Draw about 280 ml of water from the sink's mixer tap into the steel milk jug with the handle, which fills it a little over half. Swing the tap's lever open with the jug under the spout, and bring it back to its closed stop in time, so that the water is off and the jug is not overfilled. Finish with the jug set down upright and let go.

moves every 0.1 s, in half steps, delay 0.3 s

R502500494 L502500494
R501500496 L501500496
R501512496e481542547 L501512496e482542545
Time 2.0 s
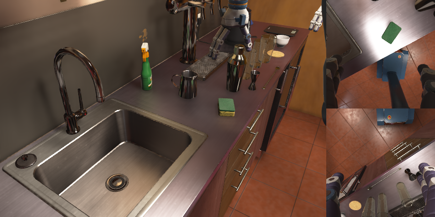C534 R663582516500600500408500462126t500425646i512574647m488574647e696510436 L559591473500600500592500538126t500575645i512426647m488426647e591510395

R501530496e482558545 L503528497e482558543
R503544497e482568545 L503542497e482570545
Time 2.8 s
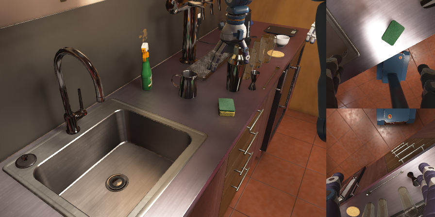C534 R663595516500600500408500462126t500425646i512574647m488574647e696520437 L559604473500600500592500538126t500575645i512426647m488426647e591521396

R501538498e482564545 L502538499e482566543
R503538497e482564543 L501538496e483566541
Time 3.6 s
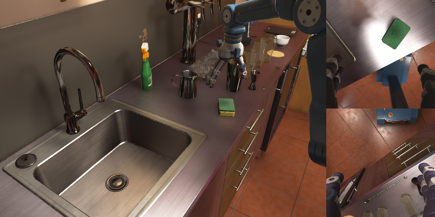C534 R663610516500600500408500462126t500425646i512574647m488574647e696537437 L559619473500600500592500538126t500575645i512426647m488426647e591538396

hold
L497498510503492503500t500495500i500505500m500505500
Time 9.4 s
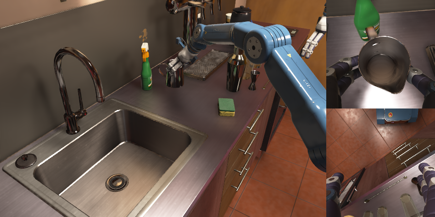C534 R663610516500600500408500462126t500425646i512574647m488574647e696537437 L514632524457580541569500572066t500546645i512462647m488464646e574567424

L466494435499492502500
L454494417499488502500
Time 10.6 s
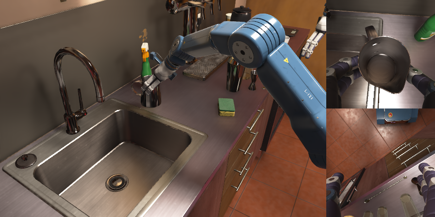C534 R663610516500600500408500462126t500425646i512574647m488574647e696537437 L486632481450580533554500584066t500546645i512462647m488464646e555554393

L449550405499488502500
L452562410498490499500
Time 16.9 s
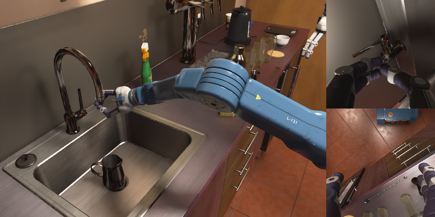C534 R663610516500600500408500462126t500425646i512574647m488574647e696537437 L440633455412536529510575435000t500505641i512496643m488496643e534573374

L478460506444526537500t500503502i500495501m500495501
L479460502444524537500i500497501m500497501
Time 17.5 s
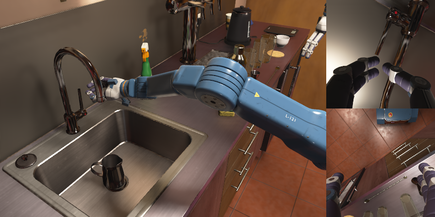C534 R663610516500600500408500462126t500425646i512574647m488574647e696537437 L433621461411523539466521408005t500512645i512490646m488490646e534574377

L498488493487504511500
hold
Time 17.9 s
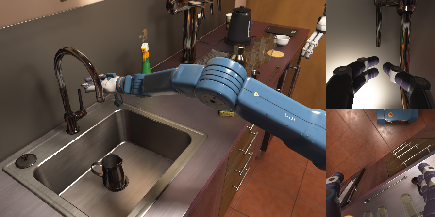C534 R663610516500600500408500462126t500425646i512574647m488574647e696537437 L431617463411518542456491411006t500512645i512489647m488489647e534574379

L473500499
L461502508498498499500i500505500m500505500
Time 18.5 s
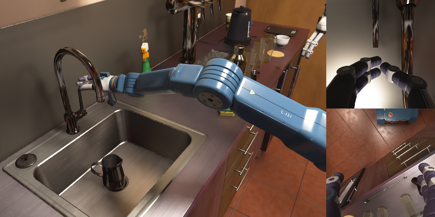C534 R663610516500600500408500462126t500425646i512574647m488574647e696537437 L422617466411518541457489411000t500508645i512494647m488494647e534580388

L501516498499500498500t500483490m500514493
L508532492t500490495i500508496m500508496
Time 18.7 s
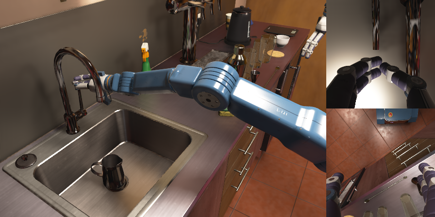C534 R663610516500600500408500462126t500425646i512574647m488574647e696537437 L418618469411519541457489410000t500504644i512496646m488496646e535584393

L516542486501500502500t500497499i500503499m500503499
L520542481t500502501i500499501m500499501
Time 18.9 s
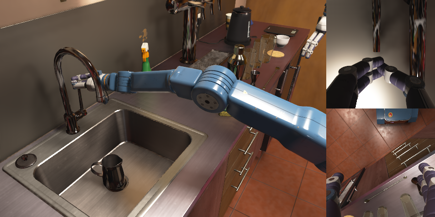C534 R663610516500600500408500462126t500425646i512574647m488574647e696537437 L417619470411520541457489410000t500502643i512498645m488498645e535586395

L519534476501498502500
L527520468501494502500
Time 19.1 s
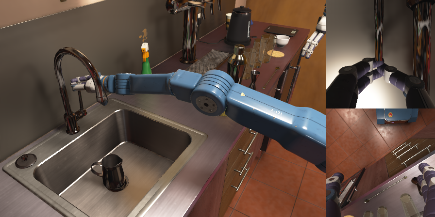C534 R663610516500600500408500462126t500425646i512574647m488574647e696537437 L416623471411521541456489411000t500503643i512498645m488498645e535591398

L540506461501492502500
L551502456501490502500
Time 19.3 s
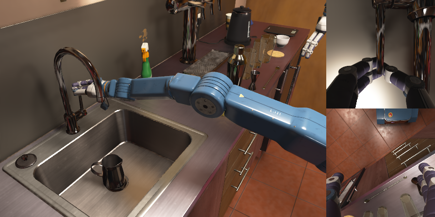C534 R663610516500600500408500462126t500425646i512574647m488574647e696537437 L416627471411520541457489411000t500504644i512496646m488496646e534593398

L560508454500488500500t500490495i500514493m500508496
L563512453498486499500t500482490i500524487m500516492
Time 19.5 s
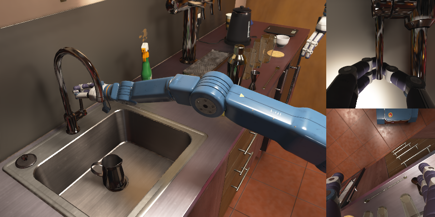C534 R663610516500600500408500462126t500425646i512574647m488574647e696537437 L418629469410518539459489410000t500506645i512493648m488496646e534592398

L553516458498486499500t500477487i500529484m500517491
L539516469499488498500t500480488
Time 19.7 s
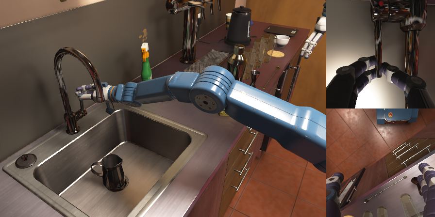C534 R663610516500600500408500462126t500425646i512574647m488574647e696537437 L422629467408517536462490408000t500507646i512488650m488494647e534586394

L530514475497492497500t500480488i500526487
L522510479t500480488
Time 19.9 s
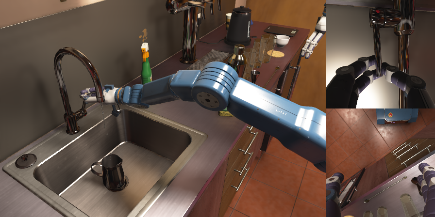C534 R663610516500600500408500462126t500425646i512574647m488574647e696537437 L427630464407516532466490406000t500505645i512487650m488499645e534582391

hold
hold
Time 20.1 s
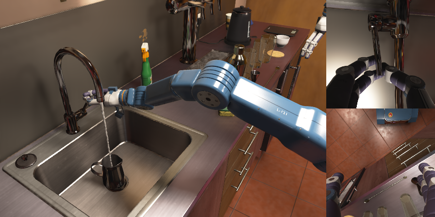C534 R663610516500600500408500462126t500425646i512574647m488574647e696537437 L429631462406516529470491405000t500504644i512487650m488500645e535581390

L512488487
L511470489
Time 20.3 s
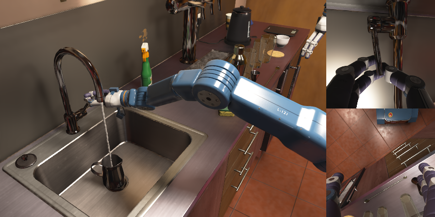C534 R663610516500600500408500462126t500425646i512574647m488574647e696537437 L429632462405516528470490405000t500504644i512487650m488500645e535580390

L512450487
L517440482m500514493
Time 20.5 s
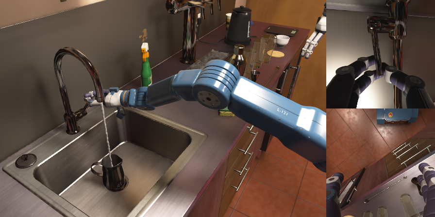C534 R663610516500600500408500462126t500425646i512574647m488574647e696537437 L429632462405516528470490405000t500504644i512487650m488500645e535580390

L529452470t500486492i500514492m500512494
L538478460
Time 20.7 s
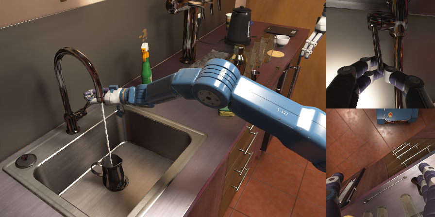C534 R663610516500600500408500462126t500425646i512574647m488574647e696537437 L429629462406517528470490405000t500501643i512495647m488499645e535579389

L543502458i500513493
L542516460t500486492
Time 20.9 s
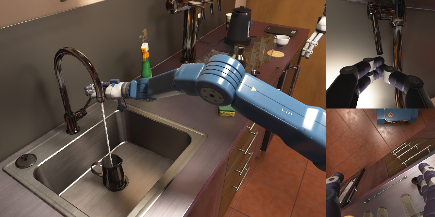C534 R664609516500600500408500462126t500425646i512574647m488574647e696537437 L432622461406517528470490405000t500501643i512498646m488499645e536576387

L532530467500498500500
L519546476
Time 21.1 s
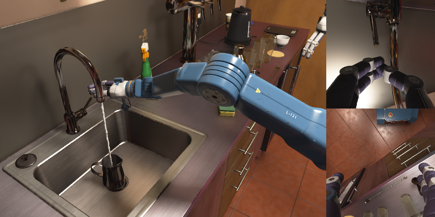C534 R663609516500600500408500462126t500425646i512574647m488574647e696537437 L436621458406518528470490405000t500501643i512498646m488499645e536573381

L508556486t500488493i500511494m500510495
L501560490t500494497i500506497m500506498
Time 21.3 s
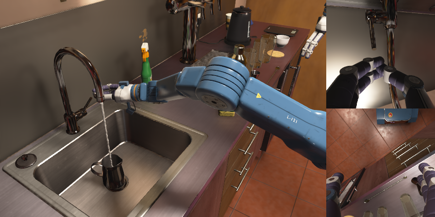C534 R663609516500600500408500462126t500425646i512574647m488574647e696537437 L441625455406518528470490405000t500501643i512498646m488499645e534573374

L490554497t500499499i500502499m500501500
L482546504t500503501i500499500m500498501
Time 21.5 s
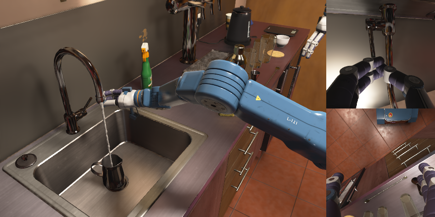C534 R664609516500600500408500462126t500425646i512574647m488574647e696537437 L442629454405517528470490405000t500501643i512498646m488499645e534574374

L475526510
L472510511t500501500m500499500
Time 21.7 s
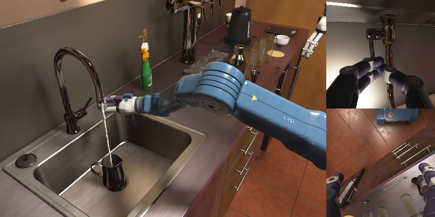C534 R663610516500600500408500462126t500425646i512574647m488574647e696537437 L442636454405518528470490405000t500502643i512497646m488498646e533576377

L482500504
hold
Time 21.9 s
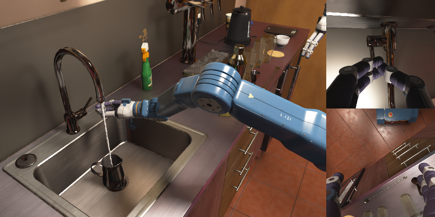C534 R663609516500600500408500462126t500425646i512574647m488574647e696537437 L440641456405518527470490405000t500504644i512496646m488497646e533579382

L501496490
hold
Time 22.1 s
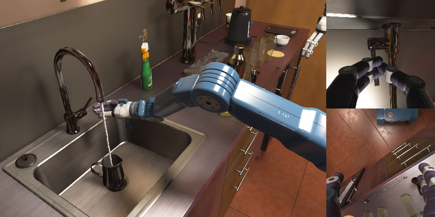C534 R663610516500600500408500462126t500425646i512574647m488574647e696537437 L436642458405517528470490405000t500504644i512496646m488497646e533581386

Lt500501500
hold
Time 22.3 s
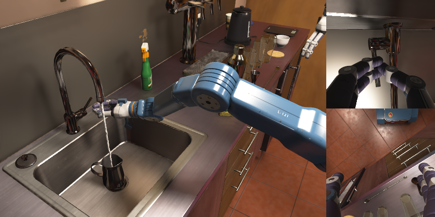C534 R663610516500600500408500462126t500425646i512574647m488574647e696537437 L436642458406518528470490405000t500504644i512496646m488497646e534581387

hold
L501494490
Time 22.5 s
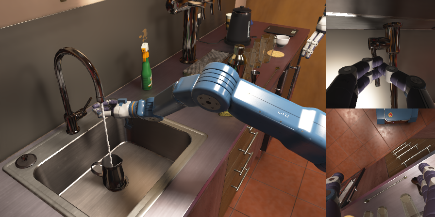C534 R663609516500600500408500462126t500425646i512574647m488574647e696537437 L436642458406518528470490405000t500504644i512496646m488497646e534581388

L496490491
L491484495500502500500
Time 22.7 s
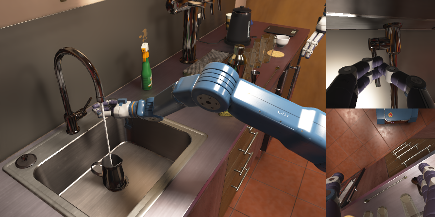C534 R663610516500600500408500462126t500425646i512574647m488574647e696537437 L436642458406518528470490405000t500504644i512496646m488497646e534581387

L478474504500506500500
L466464511498508499500i500501499
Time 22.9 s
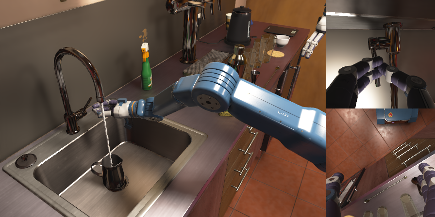C534 R663610516500600500408500462126t500425646i512574647m488574647e696537437 L436641458406518528470490405000t500505644i512496646m488497646e534581387

L455464519498510501500
L444460524501510502500m500496503
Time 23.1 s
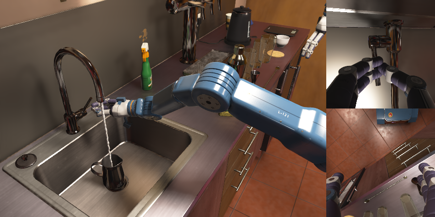C534 R663610516500600500408500462126t500425646i512574647m488574647e696537437 L435640459406518529469490405000t500505644i512496646m488497646e534581387

L451470520501510502500i500501500
L465480513499508502500m500495503
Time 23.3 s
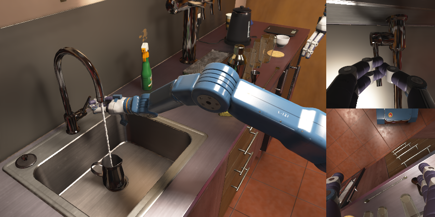C534 R663609516500600500408500462126t500425646i512574647m488574647e696537437 L431638461407519532465489407000t500506644i512496646m488500644e534581388

L479486502t500499499
L486490496i500501500m500493504
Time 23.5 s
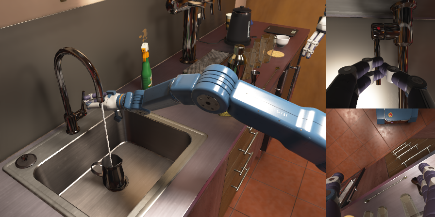C534 R664609515500600500408500462126t500425646i512574647m488574647e696537437 L425635465409518537461490409000t500507644i512497646m488502643e534585392

Lt500499499i500501500m500492504
hold
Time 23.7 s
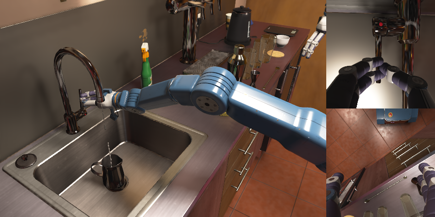C534 R663609515500600500408500462126t500425646i512574647m488574647e696537437 L424634466410518539459490409000t500507644i512497646m488502643e534586393

Lt500499500
Lm500491504
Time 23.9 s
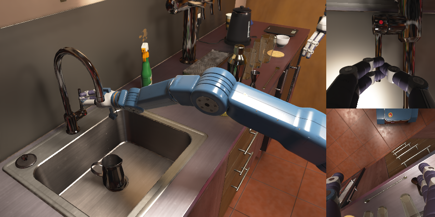C534 R664609515500600500408500462126t500425646i512574647m488574647e696537437 L423633466410518539459490409000t500507644i512498646m488502642e534587393

L496494491
L507494483t500499499
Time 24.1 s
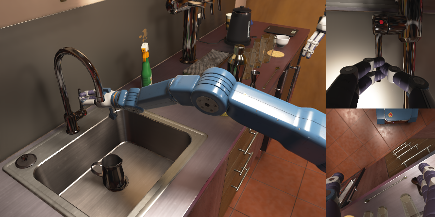C534 R664609515500600500408500462126t500425646i512574647m488574647e696537437 L423633466410518539459490409000t500508644i512499645m488503642e534587393

L519488476t500500499m500491504
L531468469498500499500
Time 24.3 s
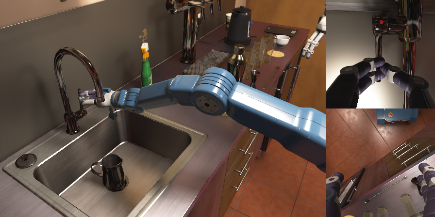C534 R664609515500600500408500462126t500425646i512574647m488574647e696537437 L423633466410518539459490409000t500508644i512499645m488502642e534587393

L536438468500502500500m500498501
L526416472500502500500t500492496i500506497m500506497
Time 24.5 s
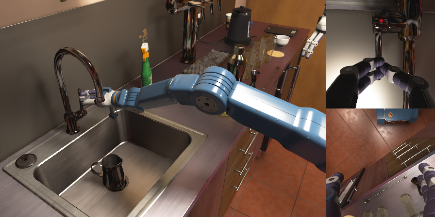C534 R663609516500600500408500462126t500425646i512574647m488574647e696537437 L424633466410518539459490409000t500507644i512498646m488498644e534586392

L513416481500502500500t500484492i500512494m500514494
L507430489500502500500t500481489i500515492m500516492
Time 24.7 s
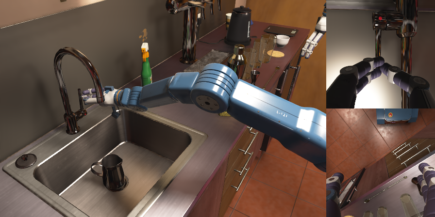C534 R663610516500600500408500462126t500425646i512574647m488574647e696537437 L427629464410518540458490410000t500508643i512498646m488494646e533582388

L504452493t500489494i500510495m500509496
L505472491t500496498i500504498m500503499
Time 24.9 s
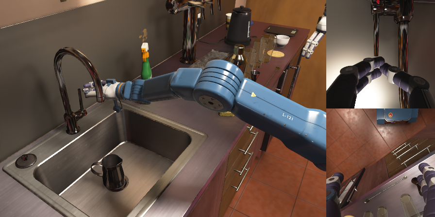C534 R664609515500600500408500462126t500425646i512574647m488574647e696537437 L430618462410517541457490410000t500505642i512499645m488498644e534575379

L503488488500500500500t500503501i500499500m500498501
Lt500504502i500498501m500497502
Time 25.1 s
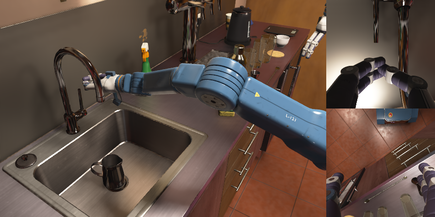C534 R663610516500600500408500462126t500425646i512574647m488574647e696537437 L430613462411518542456490411000t500503641i512500645m488499644e535573377

L501498490t500503501
L500500492
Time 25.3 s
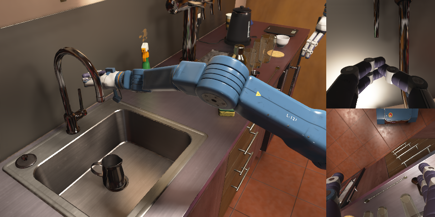C534 R663610516500600500408500462126t500425646i512574647m488574647e696537437 L431612463411518542456490411000t500505642i512499645m488498645e535572377

L490506497
L477512502
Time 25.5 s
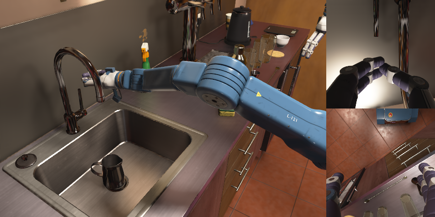C534 R663609516500600500408500462126t500425646i512574647m488574647e696537437 L430611462411518542456490411000t500507643i512498646m488497646e535572376

L464520509t500493497i500506497m500507497
L458526511498498499500t500485491i500512493m500513493
